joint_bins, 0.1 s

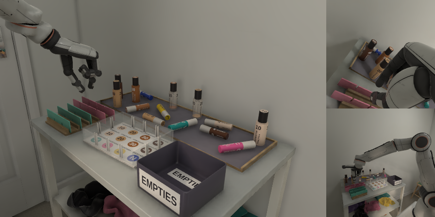R joints -40 15 102 -65 49 70, 624 333 916, 15 -1 -99, 98 -15 15, 3, tips 22 49 177, 23 84 178, 9 62 106, -14 57 94, -30 55 85. Torso joints 382. Base. Camera 115 -455 1200, 71 60 -38, 65 -76 1

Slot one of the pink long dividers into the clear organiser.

128 128 128 128 128 128 7 128 128 128 128 128 128 128 128 128 128 128 128 128 128 128 121 128 128 128
